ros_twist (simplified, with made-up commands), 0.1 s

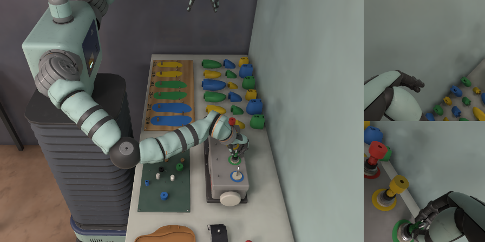R 597 -257 1000, 0 0 -100, 97 26 0, 7, tips 13 28 104, 20 49 105, 6 47 105. L 471 143 1347, 0 0 -100, -100 0 0, 81, tips 13 10 103, 18 -89 104, 3 -90 105. Base. Camera 411 -997 1873, -1 72 -70, 100 1 0

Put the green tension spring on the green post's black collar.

right_twist: {linear: {x: 0.001, y: 0.006, z: -0.006}, angular: {x: 0.00, y: 0.00, z: 0.00}}
right_gripper: {position: 0.000}
right_thumb: {thumb_x: 0.001, thumb_y: -0.033, thumb_z: 0.008}
right_index: {index_x: 0.000, index_y: 0.000, index_z: 0.000}
right_middle: {middle_x: 0.003, middle_y: 0.018, middle_z: 0.008}
left_twist: {linear: {x: 0.000, y: 0.000, z: 0.000}, angular: {x: 0.00, y: 0.00, z: 0.00}}
left_gripper: {position: 0.081}
left_thumb: {thumb_x: 0.000, thumb_y: 0.000, thumb_z: 0.000}
left_index: {index_x: 0.000, index_y: 0.000, index_z: 0.000}
left_middle: {middle_x: 0.000, middle_y: 0.000, middle_z: 0.000}
cmd_vel: {linear: {x: 0.000, y: 0.000}, angular: {z: 0.00}}
